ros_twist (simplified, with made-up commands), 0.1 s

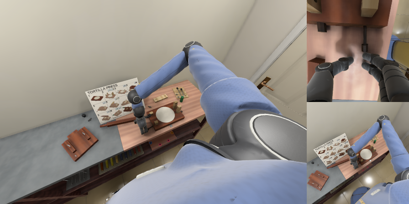R 512 -161 908, -1 -1 -100, -100 9 1, 23, tips 0 -23 176, 15 22 178, -15 22 178. Base. Head -30 49. Camera 125 -45 1701, 57 -33 -76, -50 -87 0

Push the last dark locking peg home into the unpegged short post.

twist: {linear: {x: 0.002, y: -0.036, z: 0.002}, angular: {x: 0.01, y: 0.01, z: 0.10}}
gripper: {position: 0.023}
thumb: {thumb_x: 0.000, thumb_y: 0.000, thumb_z: 0.000}
index: {index_x: 0.000, index_y: 0.000, index_z: 0.000}
middle: {middle_x: 0.000, middle_y: 0.000, middle_z: 0.000}
cmd_vel: {linear: {x: 0.000, y: 0.000}, angular: {z: 0.00}}
head: {pan: 0.00, tilt: 0.00}
